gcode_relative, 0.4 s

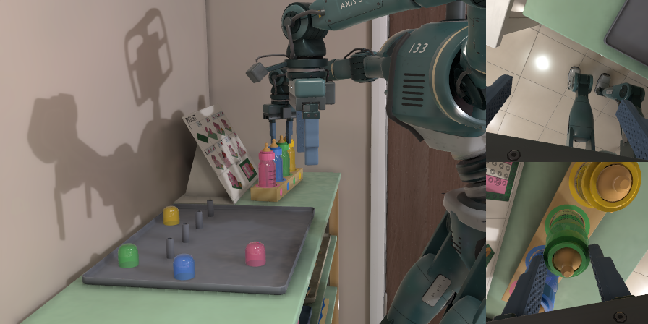R 333 -723 157, 1 -1 -100, -92 -39 -1, 45. L 366 275 293, 0 0 -100, 0 -100 0, 110. Base. Camera 484 1285 468, -1 -98 -19, -100 2 -3

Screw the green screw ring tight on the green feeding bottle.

T1 G91 G1 X0.6 Y-0.2 Z-2.0 A0.5 B0.2 C-23.4 S29.1
